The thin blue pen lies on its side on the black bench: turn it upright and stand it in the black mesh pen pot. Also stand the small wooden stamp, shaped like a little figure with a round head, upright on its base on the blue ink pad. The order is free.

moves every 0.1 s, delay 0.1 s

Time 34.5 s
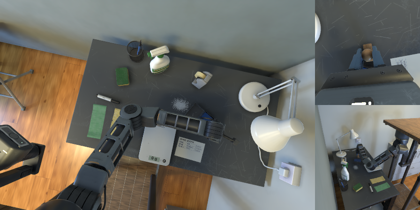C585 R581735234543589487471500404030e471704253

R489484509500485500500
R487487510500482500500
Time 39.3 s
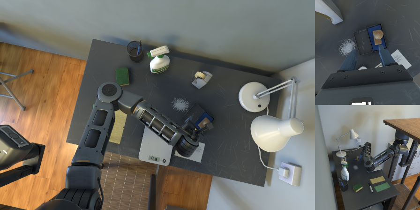C585 R543719247533589531569500427065e450681275

R491496500
hold
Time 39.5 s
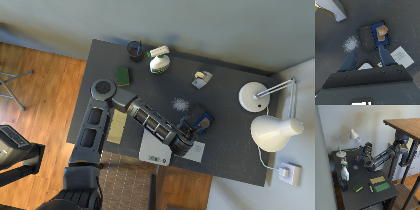C585 R539718248533589531569500427065e446679276

hold
hold
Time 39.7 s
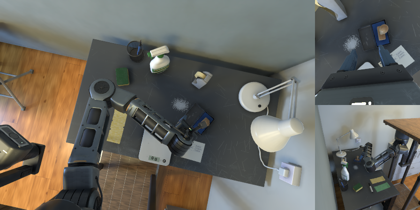C585 R538718248533589531569500427065e445679276

hold
hold
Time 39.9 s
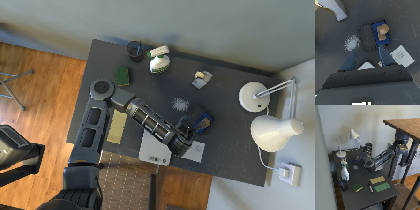C585 R538718248532589531569500428065e445679276

R500499499
hold
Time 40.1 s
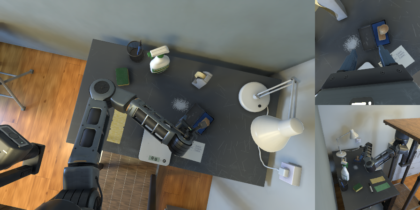C585 R538718248532589531569500428065e445679276

hold
hold
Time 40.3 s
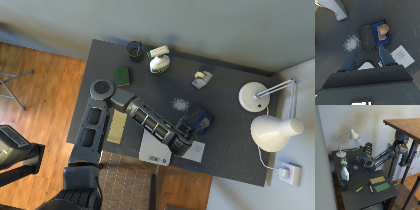C585 R538718248532589531569500428065e445679276

done
